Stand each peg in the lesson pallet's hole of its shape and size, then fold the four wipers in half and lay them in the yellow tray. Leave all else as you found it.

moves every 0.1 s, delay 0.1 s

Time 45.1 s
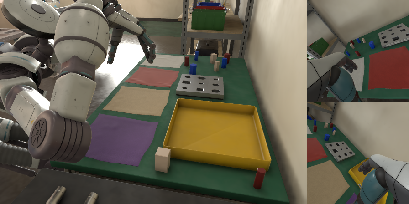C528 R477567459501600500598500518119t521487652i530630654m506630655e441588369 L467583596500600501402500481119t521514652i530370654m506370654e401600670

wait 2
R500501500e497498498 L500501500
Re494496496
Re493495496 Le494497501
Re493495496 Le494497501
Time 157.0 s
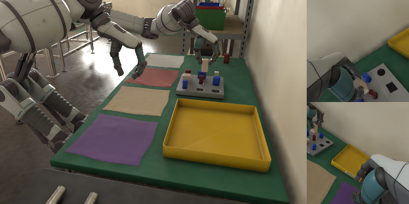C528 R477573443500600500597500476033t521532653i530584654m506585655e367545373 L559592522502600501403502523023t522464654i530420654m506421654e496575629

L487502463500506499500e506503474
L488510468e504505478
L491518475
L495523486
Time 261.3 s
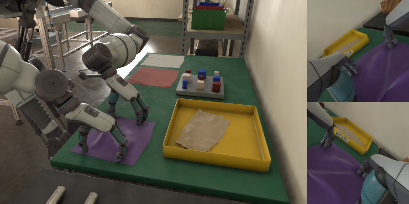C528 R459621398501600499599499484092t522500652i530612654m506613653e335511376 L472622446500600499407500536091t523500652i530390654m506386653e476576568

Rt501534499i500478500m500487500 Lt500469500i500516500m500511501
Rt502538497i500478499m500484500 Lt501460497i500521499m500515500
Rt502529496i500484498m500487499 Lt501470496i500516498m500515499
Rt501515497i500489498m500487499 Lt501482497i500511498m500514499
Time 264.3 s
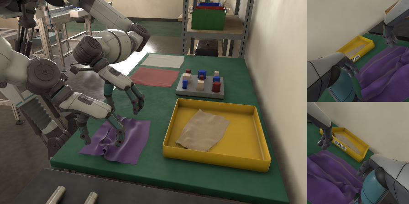C528 R459612400512599497598488486079t521508653i530608654m506608654e330505377 L470613449512599498406512533080t521492653i530392655m506392654e477573567

hold
R499504502 L498504498
R498508504 L496509497
R498512504 L495512497
R498512503 L497511498
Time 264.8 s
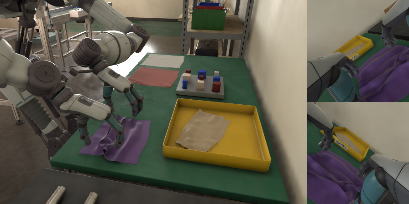C528 R458615401512599497598488486079t521508653i530608654m506608654e331506377 L469616448512599498406512533080t521492653i530392655m506392654e476575566

R499511502 L498510499
R500508501 L499509499
R500506501 L500507500e500500501
R499504500 L500505500e501499501
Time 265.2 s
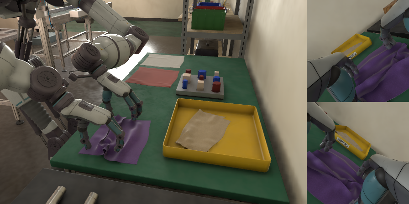C528 R458619402512599498598488486079t521508653i530608654m506608654e332508377 L468620447511599498406512533080t521492653i530392655m506392654e475576566

R498502500 L498502500
R497501500 L496501501
R494500501 L493501501t501500500
R491500501 L490501502
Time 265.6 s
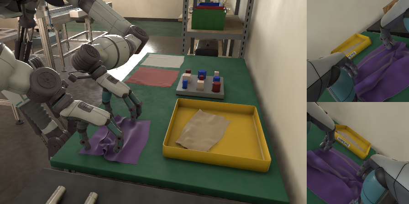C528 R457619402512599497598488487079t521508653i530608654m506608654e331507377 L467620448511599498406511533078t521491653i530392655m506392654e475576566

R488500502 L486501502t501502500
R487500503 L485501502
R486500503 L484501502t501503500e497503497
R486500502 L483501503t501504500e498502497
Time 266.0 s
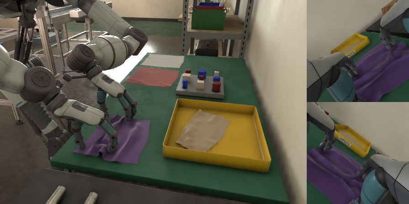C528 R452619403512599497598488486079t521508653i530608654m506608654e329504378 L461620449511599498406511533078t521490653i530392655m506392654e473578565

R486501502e490497503 L483501503
R486501502e486498503 L484501503t500504500
R487500501e486502504 L484501502
R488500501e485503504 L485501502t500504500
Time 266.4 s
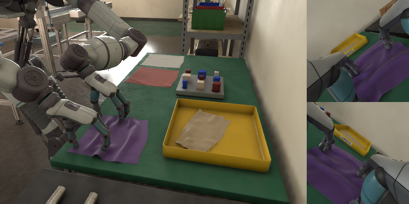C528 R446619403512599497598488487079t521509653i530608654m506608654e323503379 L455620450511599498406511533080t522493653i530392655m506392654e472579564

R490500502e487501503 L488501502
R492500502e491502503 L491501502
R495501501e495502502 L495501501
Re499502501
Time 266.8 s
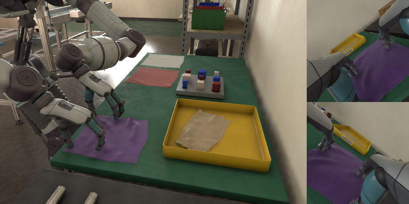C528 R442619404512599497598488486079t521508653i530608654m506608654e319504380 L451620451511599498406511533079t522492653i530392655m506392654e471580563

R500500500
hold
Rt501503500i500498500m500498500 Lt500500501i500501500m500502500
R500498499t501507500i500494500m500495500 L499499500t500495500i500505500m500505500
R500496499t500510500i500491500m500491500 L500496500t500491500i500508500m500508500
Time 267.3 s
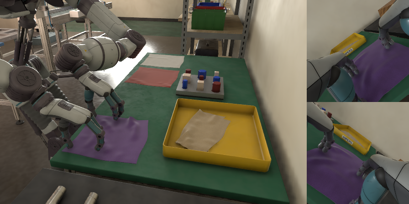C528 R442619404512599497598488486077t521509653i530607654m506607654e319504380 L451620451511599498406511533079t522492654i530392655m506393654e471581563

R500493500t500511500i500489500m500490500 L500493500t500490500i500510500m500510500
R501490500t500511500i500489500m500489500 L501490499t500490500i500511500m500511500
R504489498500500501500t500510500i500489500m500489500 L505489499500500501500t500490500i500511500m500512500
R508490497500500502500t500507500i500495500m500495500 L510490498500500502500t500491500i500505500m500505500
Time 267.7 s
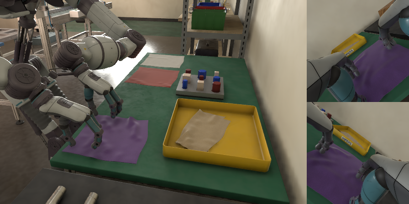C528 R443616404512599497598488486052t522522653i530594655m506595654e318502381 L451617450511599498406511533055t522480654i530405655m506405654e471580562

R513494496501500503500t500502500i500496500m500495500 L515494497500500503500t500498500i500505500m500505500
R517498495501499504500t500498500i501500500m499500500 L518499496501500503500t500497500e505493504
R518500493501499504500t500504499i500495499m500497499 L520500495501500504500m500501500e506493504
R518500494501500504500t500501500i500499500m500499500 L519500495500501504500t500489498i500507499m500503499e505494504
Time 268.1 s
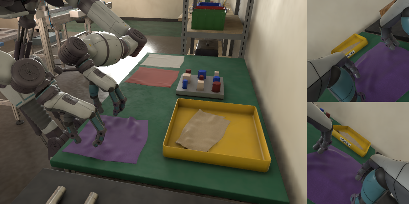C528 R448614402507600499599493487044t522525653i530589654m506589654e323504379 L457615449507600499406507533043t522475654i530411655m506411654e473577563

R516501494501500504500t500503500i500499500 L518501496500501504500t500498500i500501500m500501500
R516500495500500503500t500508499i500496500m500497500 L517499496500500503500
R513501495500500502500t499500500i500501500m500500501 L514502497m500499501
R510503497t500498500m500501500 L510503498500500501500
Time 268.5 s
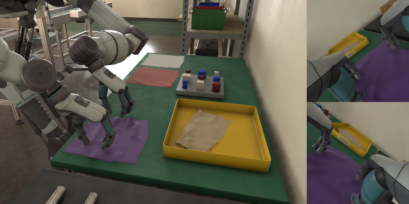C528 R454614400501600500599498487035t522531653i530585654m506587654e329507377 L464615447502600499406502534038t522471653i530413655m506412654e475576565

R505504497 L506505499
R501505500 L502504499
R500503500 L500503500
R500501500
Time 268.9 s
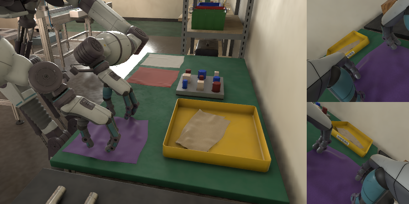C528 R456616399501600500599499487041t521528653i530588654m506589654e331509377 L466617447501600500406501534040t522472654i530412655m506412655e474577565

hold
hold
R501503500 L501502500
R502505500 L502505499
R502507499 L502507499
